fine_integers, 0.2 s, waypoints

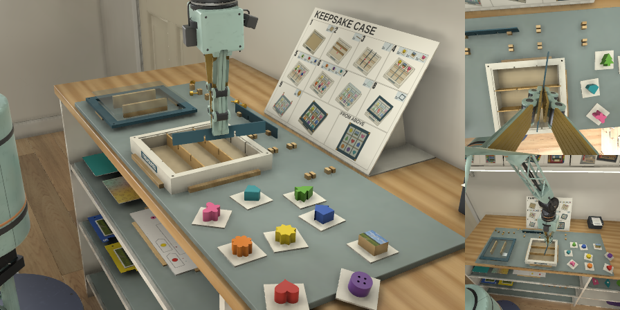R 122 -631 107, 2 -2 -100, -79 -62 0, 2. Base. Camera -879 -1059 546, 84 33 -43, 37 -93 0
12188,-63142,10720,28131,-13694,379,191,0,0,0

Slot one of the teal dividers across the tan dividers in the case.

10959,-61064,10263,29354,-11115,167,4,8,13,-1
